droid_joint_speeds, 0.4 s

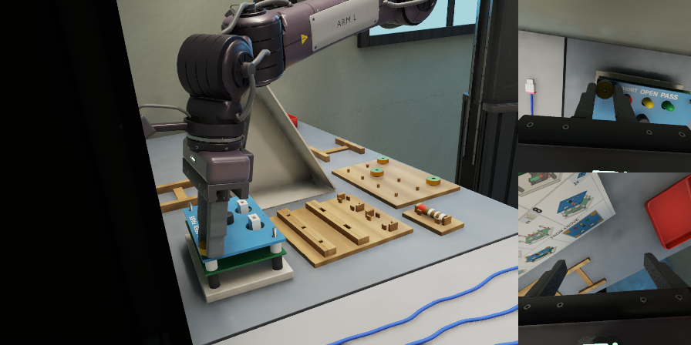R joints 0 -7 -9 106 -22 -108 31, 429 -111 212, 0 0 -100, 0 -100 0, 110. L joints 19 5 43 66 21 -72 -34, 459 534 80, 15 9 -99, 51 -86 0, 25. Torso joints 931. Base. Camera 334 938 322, 13 -93 -36, -99 -10 -9

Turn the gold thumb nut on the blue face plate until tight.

[0.00, 0.00, 0.00, 0.00, 0.00, 0.00, 0.00, 0.00, -0.02, 0.04, 0.10, 0.00, -0.41, -0.09, -0.35, 1.00, 0.000, 0.000, 0.000, 0.000]
